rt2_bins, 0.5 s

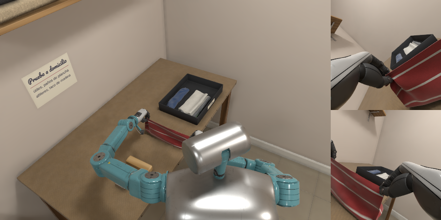R 523 82 932, 55 41 -73, 84 -24 49, 0, tips 13 40 125, 19 47 124, 5 49 126. L 674 356 933, 46 -18 -87, -81 32 -50, 0, tips 17 -43 124, 22 -55 125, 4 -52 126. Base. Camera -403 115 2006, 73 8 -68, 6 -100 -6

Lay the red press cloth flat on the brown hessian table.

0 101 148 97 130 133 128 255 128 128 128 128 128 128 128 128 128 102 148 97 130 133 128 255 128 128 128 128 128 128 128 128 128 128 128 128
